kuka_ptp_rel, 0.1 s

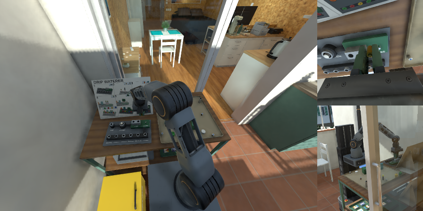R joints -26 34 93 -1 52 29, 505 217 106, 1 -1 -100, -5 -100 1, 12. Torso joints 486. Base. Head -7 47. Camera 19 157 693, 68 -8 -73, -12 -99 0

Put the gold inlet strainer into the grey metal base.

PTP_REL {A1 -2.96, A2 2.22, A3 -3.84, A4 -0.01, A5 1.64, A6 2.95}
GRIP(0.3)
